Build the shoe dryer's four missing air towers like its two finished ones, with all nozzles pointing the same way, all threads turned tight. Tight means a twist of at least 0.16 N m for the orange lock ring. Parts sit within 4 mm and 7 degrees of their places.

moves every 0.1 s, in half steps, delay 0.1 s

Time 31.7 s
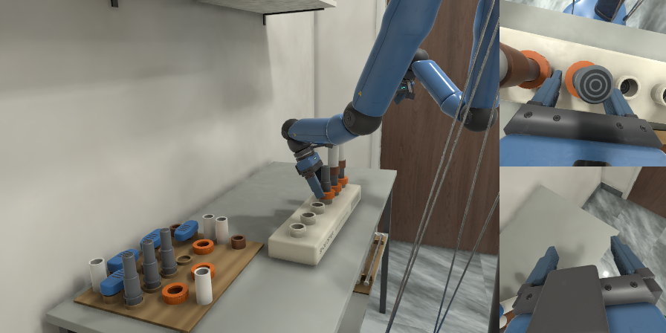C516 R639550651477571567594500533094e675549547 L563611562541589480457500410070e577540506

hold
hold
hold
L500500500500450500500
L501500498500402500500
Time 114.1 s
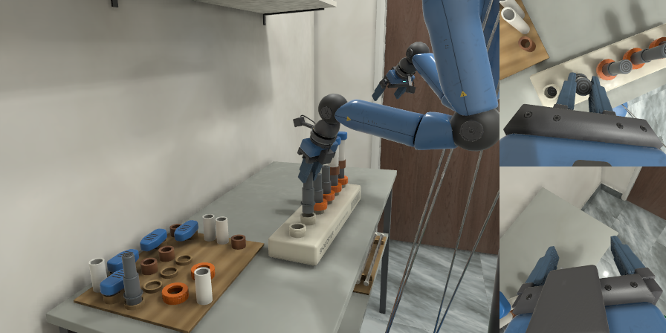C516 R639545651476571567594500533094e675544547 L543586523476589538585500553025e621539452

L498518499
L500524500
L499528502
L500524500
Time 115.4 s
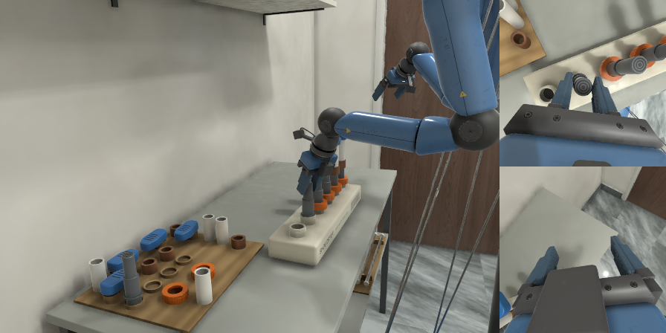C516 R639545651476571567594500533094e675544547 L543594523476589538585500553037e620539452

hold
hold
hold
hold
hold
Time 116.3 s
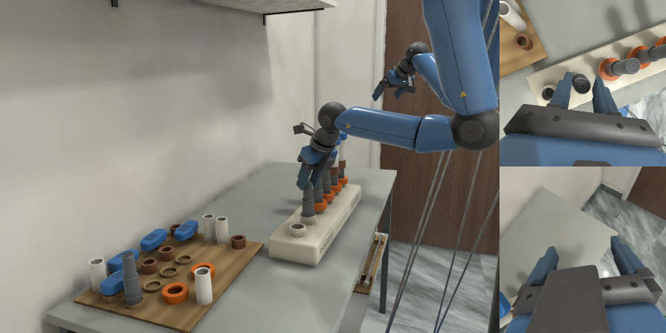C516 R639545651476571567594500533094e675544547 L543589523476589538584500554037e621539452

L483446485501496498500
L467464477501494498500
L443482467500492500500
L424498460500492500500
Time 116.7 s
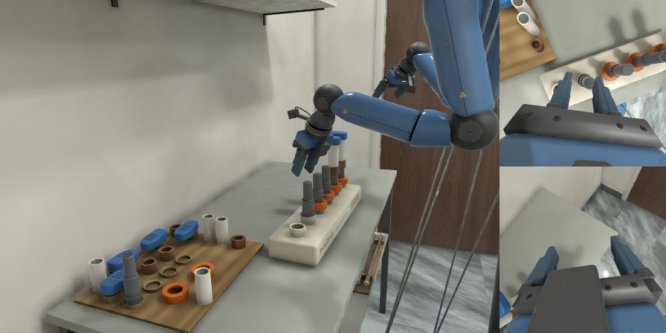C516 R639545651476571567594500533094e675544547 L539579520475589538583499556037e620540455

L412512456500492500500
L410524456499492502533
L412532452497492501500
L416538449498490499500
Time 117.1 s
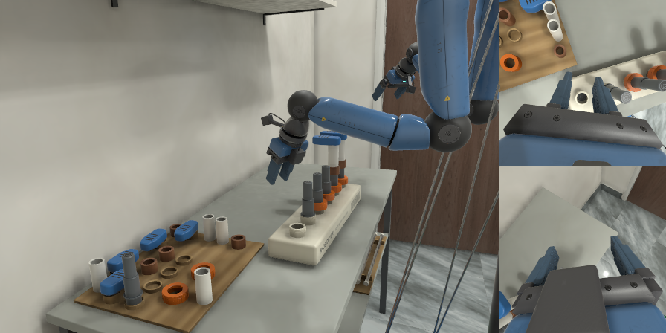C516 R639545651476571567594500533094e675544547 L519582510472589536579499561037e612543465

L420544449500490500500
L425550449499490502500
L430556447499488502500
L433560447499486502500
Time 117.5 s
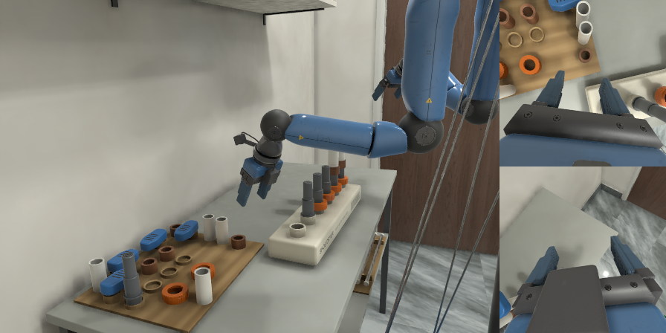C516 R639545651476571567594500533094e675544547 L501593498470589534574499567068e600544470

L437562446499486502500
L438564445497486501500
L436564448497486501500
L435562452500488500500
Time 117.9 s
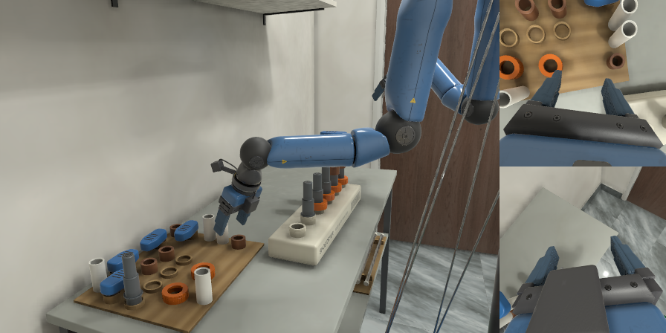C516 R639545651476571567594500533094e675544547 L487607486467589530567500574070e587543470

L440556459500490500500
L444546468499490502500
L458532477497492501500
L473520487
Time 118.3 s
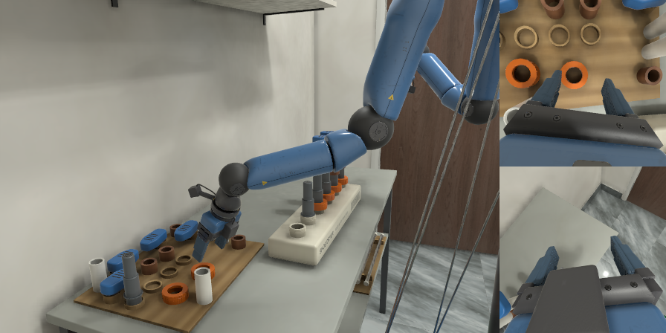C516 R639545651476571567594500533094e675544547 L474618478464589528561499579070e572540468

L487510494500498500500
hold
hold
hold
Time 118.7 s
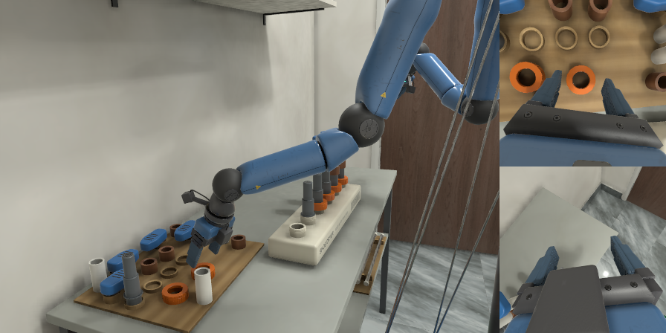C516 R639545651476571567594500533094e675544547 L471620477464589527560500580070e566538467

L501518498
L501538498
L500546500
L498542499499500502500
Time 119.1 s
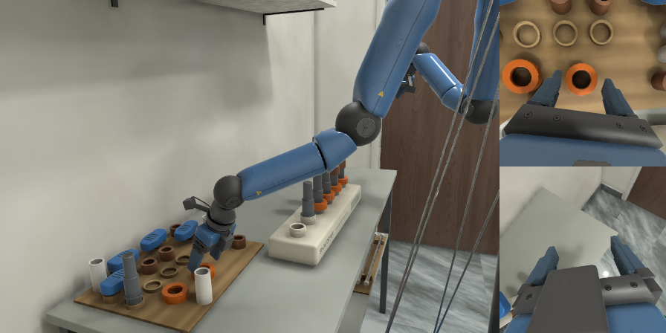C516 R639545651476571567594500533094e675544547 L471625477464589527560499580070e564537467

L500528500
L500510500
hold
hold
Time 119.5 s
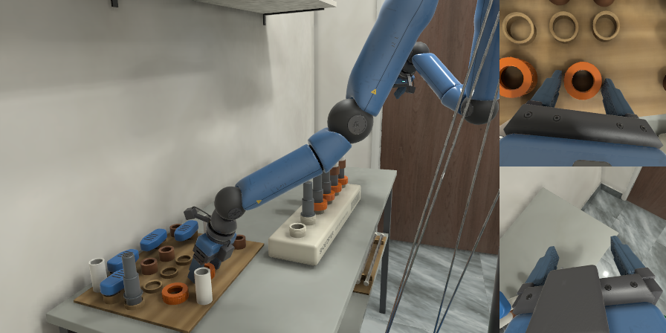C516 R639545651477571567594500533094e675544547 L471631477464589527560500580070e560536467

L500498500500500500480
hold
hold
hold
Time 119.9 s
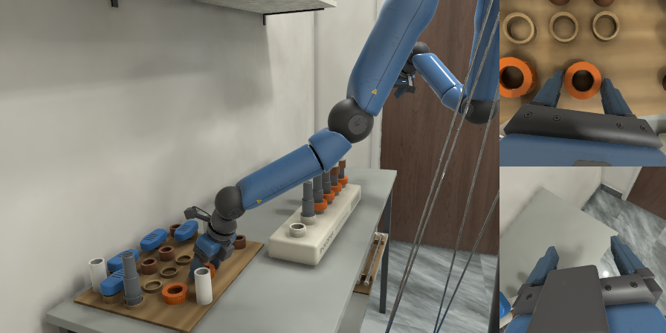C516 R639545651476571567594500533094e675544547 L471630477464589527560500580059e560536467

hold
hold
L501500498500500500492
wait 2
L500500500
hold
L500498500500500500490
L502482501
L504464504
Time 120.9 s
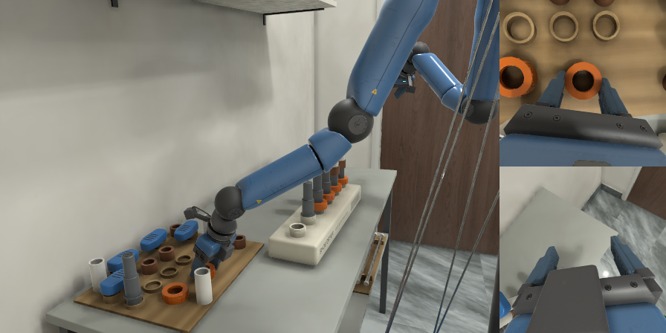C516 R639545651476571567594500533094e675544547 L471630477464589527560500580057e560536466

L520448514500502500500
L534436526500506500500
L552432539502508501500
L564434547502510501500
